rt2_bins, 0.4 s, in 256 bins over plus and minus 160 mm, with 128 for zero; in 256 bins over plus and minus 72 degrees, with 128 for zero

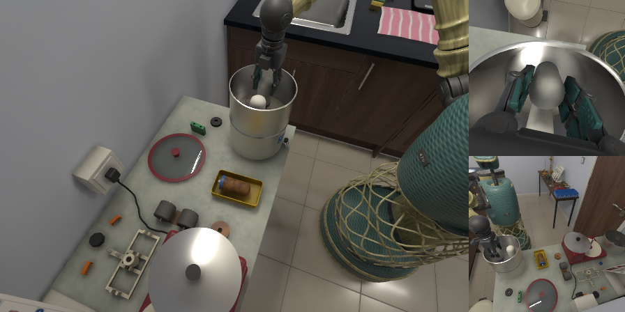R 731 -180 253, 0 0 -100, -92 40 0, 50. Camera 784 465 805, 4 -53 -85, -100 -9 0

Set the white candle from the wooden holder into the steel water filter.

0 128 128 129 128 128 129 118
